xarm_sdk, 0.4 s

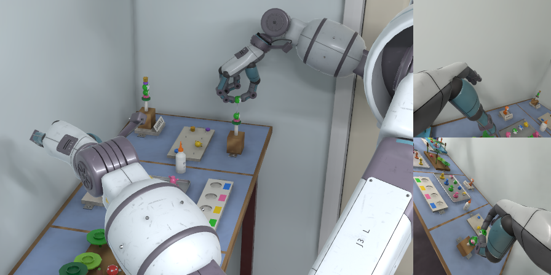R 606 -472 960, 0 0 -100, 77 63 0, 6, tips 26 38 133, 27 74 135, 9 56 78. L 635 252 1129, 27 -72 -63, -95 -10 -29, 119, tips 21 13 152, 30 -130 154, 6 -130 154. Base. Camera -76 1231 1762, 37 -81 -45, -91 -42 2
right.set_servo_cartesian([605.9, -471.8, 959.5, 179.9, 0.3, 129.3])
right.set_gripper_position(45)
right.move_thumb(26.1, 38.2, 133.1)
right.move_index(27.4, 73.6, 135.2)
right.move_middle(8.8, 56.2, 78.4)
left.set_servo_cartesian([634.6, 251.7, 1128.7, -155.2, -45.6, -102.4])
left.set_gripper_position(850)
left.move_thumb(21.4, 13.5, 151.9)
left.move_index(29.9, -129.6, 153.6)
left.move_middle(5.8, -130.1, 154.5)
base.move(0.0, 0.0, 0.0)

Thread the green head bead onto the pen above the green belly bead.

right.set_servo_cartesian([605.9, -471.7, 961.0, 179.9, 0.2, 129.3])
right.set_gripper_position(0)
right.move_thumb(27.1, 47.2, 129.0)
right.move_index(28.7, 64.9, 131.1)
right.move_middle(8.8, 56.3, 78.3)
left.set_servo_cartesian([634.5, 251.6, 1128.6, -155.1, -45.6, -102.4])
